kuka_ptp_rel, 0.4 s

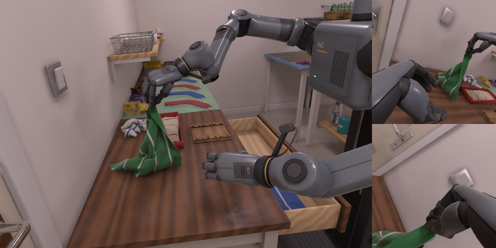R joints 100 42 -101 92 34 -48 73, 726 26 1074, 48 -15 -86, 80 48 36, 0, tips 17 40 123, 24 50 125, 6 47 125, -13 48 121. L joints 24 97 -60 114 33 24 110, 532 248 978, 4 -89 -45, -100 -2 -6, 45, tips 17 -16 124, 26 -77 125, 6 -78 125, -15 -78 121. Torso joints 648. Base. Camera 632 783 1325, -1 -91 -41, -100 5 -8

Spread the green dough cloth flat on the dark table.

R: PTP_REL {A1 1.82, A2 4.17, A3 4.75, A4 7.47, A5 1.26, A6 -7.37, A7 5.51}
R: SET_thumb({thumb_x 0.1, thumb_y 2.8, thumb_z -1.1})
R: SET_index({index_x 0.1, index_y -1.4, index_z -0.8})
L: PTP_REL {A1 -0.59, A2 -2.74, A3 0.00, A4 -2.33, A5 2.64, A6 5.44, A7 1.98}
L: GRIP(45.0)
